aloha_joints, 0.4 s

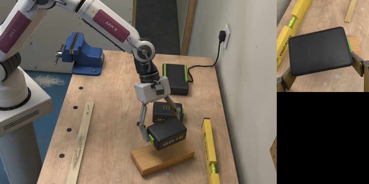R joints 57 30 92 -31 38 67, 291 -585 985, -7 -49 -87, -98 21 -4, 113. Camera -304 -1062 1804, 53 54 -65, 74 -67 5
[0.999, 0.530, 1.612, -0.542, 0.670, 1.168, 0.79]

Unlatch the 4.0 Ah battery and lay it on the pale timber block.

[1.012, 0.600, 1.577, -0.574, 0.699, 1.238, 0.72]
